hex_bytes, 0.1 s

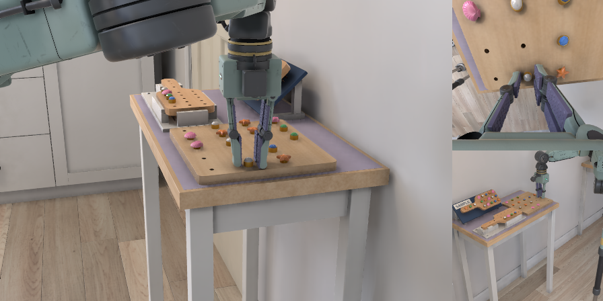R 34 296 815, 0 100 0, 99 0 14, 23. Camera 317, 0 34 94, 100 0 0

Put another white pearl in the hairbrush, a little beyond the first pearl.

800801804800800800FFF
